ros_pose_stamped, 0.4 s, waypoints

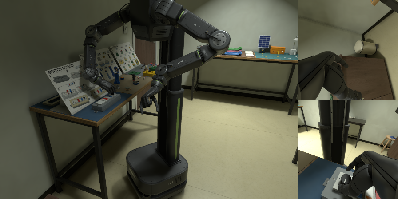R 287 -138 71, -41 -33 -85, -62 79 0, 23, tips 12 15 104, 13 64 106, 5 36 61, -9 35 52, -18 34 48. L 262 379 138, 9 50 -86, -98 18 0, 43, tips 12 -1 104, 13 -77 105, 6 -37 62, -8 -34 55, -18 -33 50. Base. Camera 659 1122 567, -43 -81 -40, -88 47 -1
right_pose: {position: {x: 0.2866, y: -0.1383, z: 0.0713}, orientation: {x: 0.314, y: -0.910, z: 0.091, w: 0.257}}
right_gripper: {position: 0.0230}
right_thumb: {thumb_x: 0.0123, thumb_y: 0.0146, thumb_z: 0.1044}
right_index: {index_x: 0.0126, index_y: 0.0640, index_z: 0.1056}
right_middle: {middle_x: 0.0053, middle_y: 0.0365, middle_z: 0.0609}
right_ring: {ring_x: -0.0086, ring_y: 0.0347, ring_z: 0.0525}
right_little: {little_x: -0.0185, little_y: 0.0336, little_z: 0.0477}
left_pose: {position: {x: 0.2622, y: 0.3787, z: 0.1379}, orientation: {x: -0.617, y: 0.741, z: 0.169, w: 0.204}}
left_gripper: {position: 0.0432}
left_thumb: {thumb_x: 0.0124, thumb_y: -0.0014, thumb_z: 0.1042}
left_index: {index_x: 0.0127, index_y: -0.0774, index_z: 0.1053}
left_middle: {middle_x: 0.0056, middle_y: -0.0370, middle_z: 0.0619}
left_ring: {ring_x: -0.0080, ring_y: -0.0337, ring_z: 0.0554}
left_little: {little_x: -0.0177, little_y: -0.0325, little_z: 0.0503}
base: {forward: 0.0000, left: 0.0000, turn_left: 0.000}

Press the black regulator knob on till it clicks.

right_pose: {position: {x: 0.3016, y: -0.1552, z: 0.0780}, orientation: {x: 0.313, y: -0.909, z: 0.091, w: 0.258}}
right_gripper: {position: 0.0237}
right_thumb: {thumb_x: 0.0125, thumb_y: 0.0145, thumb_z: 0.1044}
right_index: {index_x: 0.0126, index_y: 0.0641, index_z: 0.1055}
right_middle: {middle_x: 0.0053, middle_y: 0.0365, middle_z: 0.0623}
right_ring: {ring_x: -0.0086, ring_y: 0.0347, ring_z: 0.0545}
right_little: {little_x: -0.0175, little_y: 0.0334, little_z: 0.0494}
left_pose: {position: {x: 0.2622, y: 0.3788, z: 0.1378}, orientation: {x: -0.617, y: 0.741, z: 0.169, w: 0.204}}
left_gripper: {position: 0.0428}
left_thumb: {thumb_x: 0.0124, thumb_y: -0.0013, thumb_z: 0.1041}
left_index: {index_x: 0.0126, index_y: -0.0775, index_z: 0.1053}
left_middle: {middle_x: 0.0057, middle_y: -0.0368, middle_z: 0.0614}
left_ring: {ring_x: -0.0081, ring_y: -0.0340, ring_z: 0.0552}
left_little: {little_x: -0.0180, little_y: -0.0331, little_z: 0.0497}
base: {forward: -0.0001, left: 0.0000, turn_left: 0.000}
